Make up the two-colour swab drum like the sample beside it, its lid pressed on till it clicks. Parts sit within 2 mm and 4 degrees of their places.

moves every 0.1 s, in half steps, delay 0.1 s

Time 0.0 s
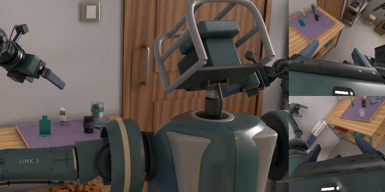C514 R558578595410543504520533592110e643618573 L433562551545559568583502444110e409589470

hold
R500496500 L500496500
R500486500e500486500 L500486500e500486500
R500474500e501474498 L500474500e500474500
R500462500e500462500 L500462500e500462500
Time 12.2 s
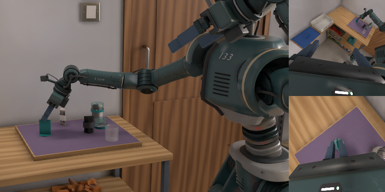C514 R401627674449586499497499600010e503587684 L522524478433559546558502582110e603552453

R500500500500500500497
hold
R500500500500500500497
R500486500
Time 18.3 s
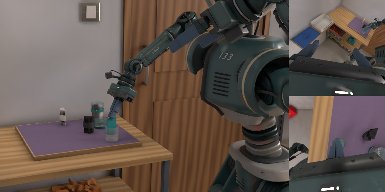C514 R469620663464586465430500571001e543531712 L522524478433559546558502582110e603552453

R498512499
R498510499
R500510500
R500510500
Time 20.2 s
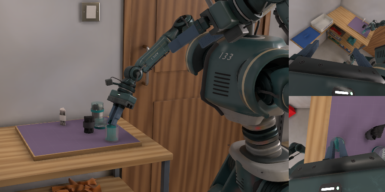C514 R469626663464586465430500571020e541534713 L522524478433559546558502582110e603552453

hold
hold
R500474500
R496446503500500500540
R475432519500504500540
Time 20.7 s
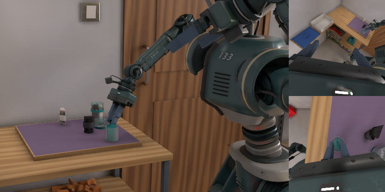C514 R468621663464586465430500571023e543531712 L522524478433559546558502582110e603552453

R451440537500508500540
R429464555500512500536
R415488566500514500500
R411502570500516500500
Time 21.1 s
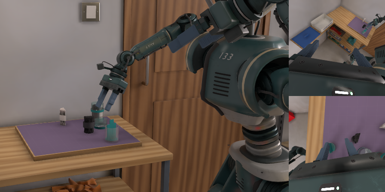C514 R455613674461586468436500577059e542536713 L522524478433559546558502582110e603552453

R408502571500516500500
R408502571500516500500
R410502572502516501500
R410502572502516501500
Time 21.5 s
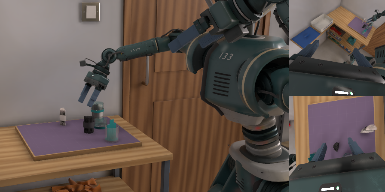C514 R435613689458586472445500583068e532555713 L522524478433559546558502582110e603552453

R410502572502516501500
R413502569502516501500
R421500562502516501500
R440500547502512501500
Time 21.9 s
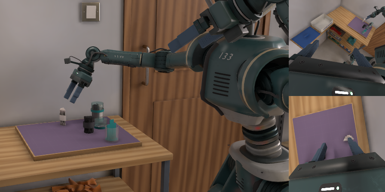C514 R418613703456587477455501589068e516571702 L522524478433559546558502582110e603552453

R459500529
R478500518504504502500
R489498510
hold
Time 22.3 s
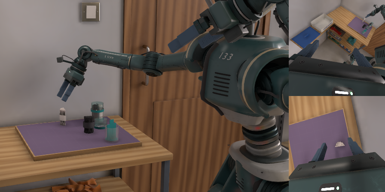C514 R412614707455587479457500591068e509572697 L522524478433559546558502582110e603552453

R497500501
hold
hold
hold
R499520502501504498496
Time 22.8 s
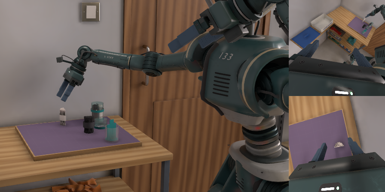C514 R412614707454586479458499591068e508572697 L522524478433559546558502582110e603552453

R498544504501506498500
R497558501498504499496
R497556501500502500496
R500542500500502500500
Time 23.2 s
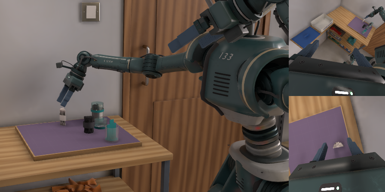C514 R411621707455587480460500592064e508574696 L522524478433559546558502582110e603552453

R500526500500500500496
R500512500
R500506500
hold
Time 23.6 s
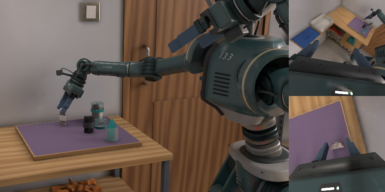C514 R411628707454587481461500592056e507576694 L522524478433559546558502582110e603552453

hold
hold
R500500500500500500496
hold
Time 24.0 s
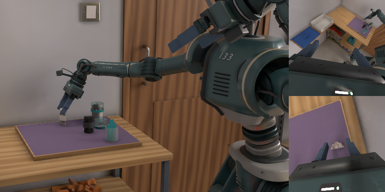C514 R411628708454587481461500592052e507576694 L522524478433559546558502582110e603552453

R500500500500500500496
hold
R500500500500500500496
hold
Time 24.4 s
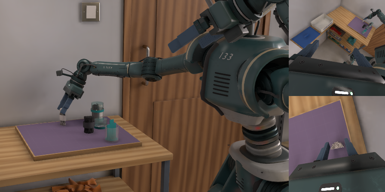C514 R411628707454587481461500592046e508576694 L522524478433559546558502582110e603552453

R500500500500500500496
hold
R500486500
R500462500
R500432500
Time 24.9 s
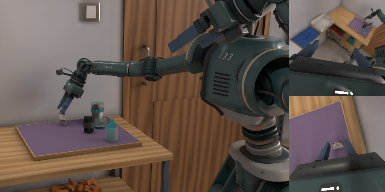C514 R411626707454587481461500592046e508576695 L522524478433559546558502582110e603552453

R502408496
R513404491500506500500
R529420481500518500500
R546448469500532500500
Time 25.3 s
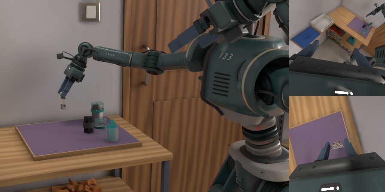C514 R414606706453587484466499594046e513569701 L522524478433559546558502582110e603552453

R559472455500542500500
R569490444498548499500
R574500438498550499500
R578502440498552499500
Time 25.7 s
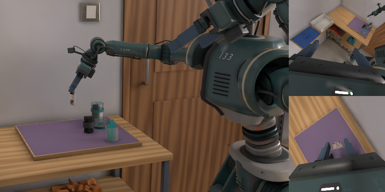C514 R426602697450587499495498600046e526562710 L522524478433559546558502582110e603552453

R580502441498552499500
R580502441498552499500
R579502442498552499500
R581502443500554500500
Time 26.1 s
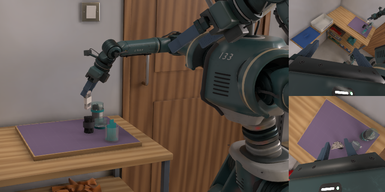C514 R445602683453586519537499593046e533552713 L522524478433559546558502582110e603552453

R581502441500554500500
R574506447500550500500
R561520456499542497500
R542532469499530497500
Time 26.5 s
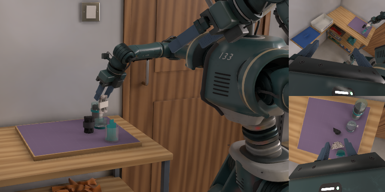C514 R461604672462586535567499574046e529560711 L522524478433559546558502582110e603552453

R519536483
R505528494500504500500
R501516498
R500508500
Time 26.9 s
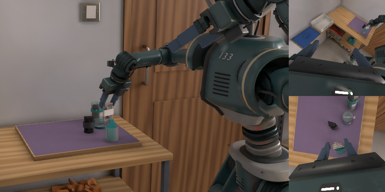C514 R463609670465586537572499570046e527564710 L522524478433559546558502582110e603552453

hold
hold
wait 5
R501500498
R504502495
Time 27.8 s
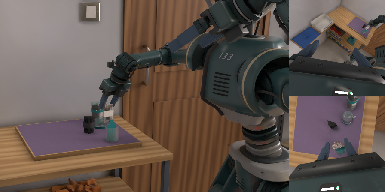C514 R463610669465586537572499570046e527564710 L522524478433559546558502582110e603552453

R508504493
R509504491
R508502493
R508504493502502501500
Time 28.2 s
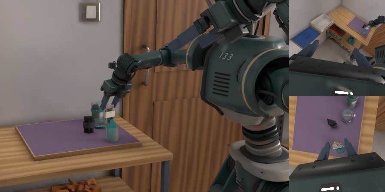C514 R465611668465586537571499570046e527564710 L522524478433559546558502582110e603552453

R507506495
R504508495
R503510499
R500512500
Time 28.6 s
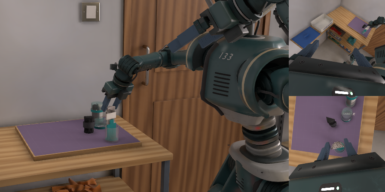C514 R466612667465586538572499569046e526566709 L522524478433559546558502582110e603552453

R500512500
R500510500
R500510500
R500512500
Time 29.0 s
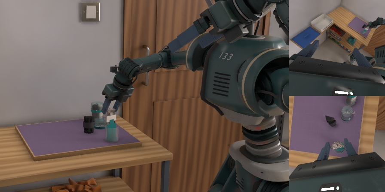C514 R466615667465586538572499569046e526566709 L522524478433559546558502582110e603552453

R500512500
R500512500
R500510500
R501510498
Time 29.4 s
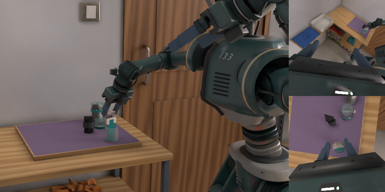C514 R466617667465586538572499569046e526567709 L522524478433559546558502582110e603552453

R501512498
R500512500
R499510502
R500510500
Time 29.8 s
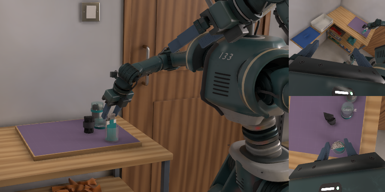C514 R466620667465586538572499569046e526568709 L522524478433559546558502582110e603552453

R500512500
R500512500
R500512500
R500512500
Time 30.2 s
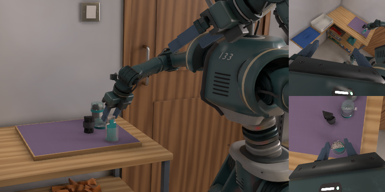C514 R466622667465586538572499569046e526569709 L522524478433559546558502582110e603552453

R500510500
R500508500
hold
R500502500
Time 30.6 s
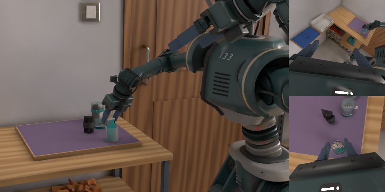C514 R466624667465586538572499569046e526569709 L522524478433559546558502582110e603552453

hold
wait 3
R500504500
R500510500
R500512500
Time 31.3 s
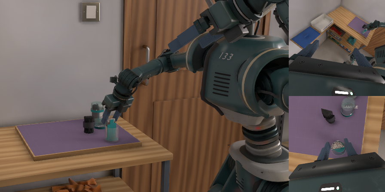C514 R466625667465586538572499569046e526570709 L522524478433559546558502582110e603552453

R500508500
R500504500
R500502500500500500510
R500502500500500500508
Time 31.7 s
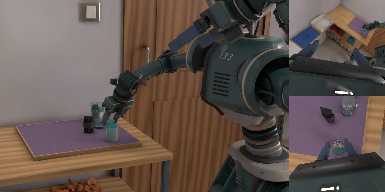C514 R466626667465586538572499569045e526570709 L522524478433559546558502582110e603552453

R500500500
hold
hold
hold
R500474500
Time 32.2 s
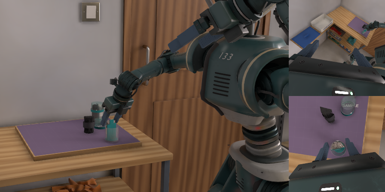C514 R466626667465586538572499569053e526570709 L522524478433559546558502582110e603552453

R496448503500502500515
R482436514498510499500
R466442528498522499500
R445466545498536499500e469518481
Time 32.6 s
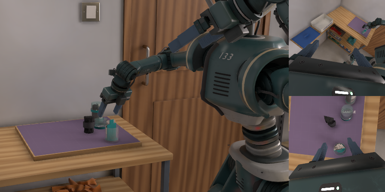C514 R462614670468586540577499563068e525568708 L522524478433559546558502582110e603552453

R429490555498546499500e458532471
R426502558498548499500
R435506551498544499500
R453504537498532499500
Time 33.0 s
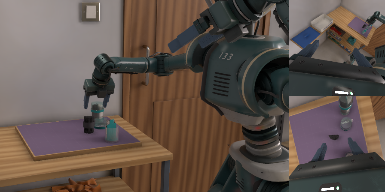C514 R449613680482587546592499538069e518573703 L522524478433559546558502582110e603552453

R471502524500520500500e480502486
R483502512501510503500e487494494
R492500507499506502500e496492500
R496500503500502500500
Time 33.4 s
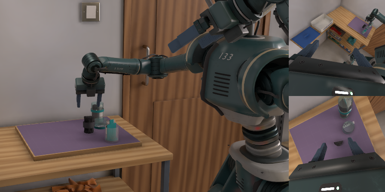C514 R444614685488588547597500525068e513575699 L522524478433559546558502582110e603552453

R499500502
hold
hold
hold
R504522497500500500496
